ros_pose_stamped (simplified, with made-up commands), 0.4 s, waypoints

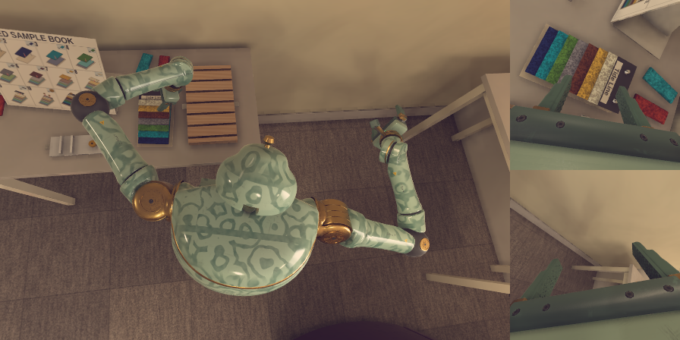R 478 -488 204, 82 -21 -53, 46 -30 84, 110. L 471 366 128, -8 52 -85, 93 35 12, 70. Base. Camera -33 41 1102, 27 -7 -96, 11 -99 10
right_pose: {position: {x: 0.4784, y: -0.4883, z: 0.2040}, orientation: {x: 0.733, y: 0.474, z: 0.331, w: 0.357}}
right_gripper: {position: 0.1100}
left_pose: {position: {x: 0.4710, y: 0.3660, z: 0.1281}, orientation: {x: -0.534, y: -0.801, z: -0.200, w: 0.183}}
left_gripper: {position: 0.0698}
base: {forward: 0.0000, left: 0.0000, turn_left: 0.000}

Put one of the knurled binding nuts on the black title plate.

right_pose: {position: {x: 0.4782, y: -0.4882, z: 0.2042}, orientation: {x: 0.734, y: 0.474, z: 0.331, w: 0.357}}
left_pose: {position: {x: 0.4320, y: 0.3363, z: 0.1162}, orientation: {x: -0.487, y: -0.857, z: -0.137, w: 0.093}}
base: {forward: -0.0001, left: 0.0002, turn_left: 0.000}
